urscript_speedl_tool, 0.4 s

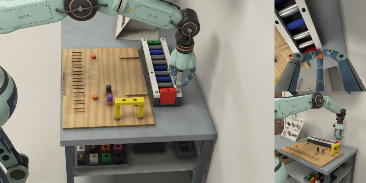R 214 995 1284, 2 100 1, 73 -1 -68, 11, tips 0 -13 145, 12 7 146, -12 6 145. Base. Camera 1951, 4 63 78, 100 -6 0

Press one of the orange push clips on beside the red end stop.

speedl(in_tool([-0.001, 0.000, 0.025, -0.01, -0.03, 0.00]), a=5)
rq_move(255)
set_thumb([0.000, 0.000, 0.000])
set_index([0.000, 0.000, 0.000])
set_middle([0.000, 0.000, 0.000])
set_base([0.000, 0.000, 0.000])
